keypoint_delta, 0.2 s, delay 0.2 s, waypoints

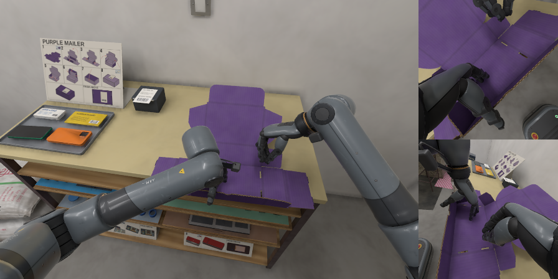R 168 469 399, -16 96 -21, -78 1 63, 0, tips 16 40 124, 24 53 125, 6 54 125, -13 52 121. L 22 555 351, -3 94 -34, -33 -33 -89, 96, tips 17 13 122, 29 -105 124, 6 -106 125, -18 -107 121. Base. Camera 1445, 0 70 71, 100 0 0

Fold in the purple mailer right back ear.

R561508512467492492474492499t503523490i499486494m500493497r500500500 L500511501500497497499501496t500495502i500499500m500493499r500501500 B500500500
